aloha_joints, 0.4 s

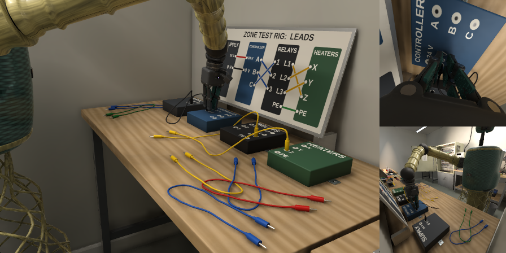R joints 111 25 53 90 118 56 138, 819 -45 926, 1 17 -98, -100 -3 -1, 12. Torso joints 650. Base. Camera 194 -1133 1230, 42 86 -30, 90 -44 0
[1.935, 0.441, 0.933, 1.566, 2.057, 0.982, 2.411, 0.11, 0.650, 0.000, 0.000, 0.000]

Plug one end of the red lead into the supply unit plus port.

[1.950, 0.452, 0.936, 1.571, 2.066, 0.997, 2.405, 0.25, 0.651, 0.000, 0.000, 0.000]
